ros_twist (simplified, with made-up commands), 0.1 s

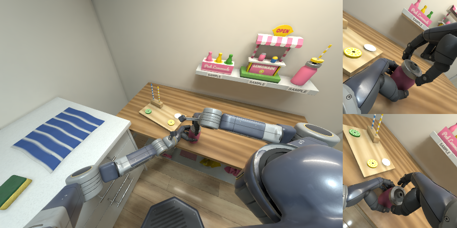R 429 -280 120, -1 0 -100, 92 -39 -1, 63, tips 15 7 124, 24 85 125, 7 85 125, -10 42 57, -22 41 51. L 425 -282 57, -30 -89 -35, -95 32 0, 58, tips 15 -11 124, 21 -83 125, 4 -84 125, -12 -84 122, -28 -80 109. Base. Head -19 47. Camera 109 -27 642, 65 -22 -73, -32 -95 0

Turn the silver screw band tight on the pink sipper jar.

right_twist: {linear: {x: -0.003, y: 0.000, z: -0.005}, angular: {x: -0.01, y: 0.01, z: 1.62}}
right_gripper: {position: 0.065}
right_thumb: {thumb_x: -0.001, thumb_y: 0.012, thumb_z: 0.000}
right_index: {index_x: 0.000, index_y: 0.000, index_z: 0.000}
right_middle: {middle_x: 0.000, middle_y: 0.000, middle_z: 0.000}
right_ring: {ring_x: 0.000, ring_y: -0.018, ring_z: 0.010}
right_little: {little_x: 0.000, little_y: 0.004, little_z: 0.011}
left_twist: {linear: {x: 0.000, y: 0.000, z: 0.000}, angular: {x: 0.00, y: 0.00, z: 0.00}}
left_gripper: {position: 0.043}
left_thumb: {thumb_x: 0.000, thumb_y: 0.000, thumb_z: 0.000}
left_index: {index_x: 0.000, index_y: 0.000, index_z: 0.000}
left_middle: {middle_x: 0.000, middle_y: 0.000, middle_z: 0.000}
left_ring: {ring_x: 0.000, ring_y: 0.000, ring_z: 0.000}
left_little: {little_x: 0.000, little_y: 0.000, little_z: 0.000}
cmd_vel: {linear: {x: 0.000, y: 0.000}, angular: {z: 0.00}}
head: {pan: 0.00, tilt: 0.00}
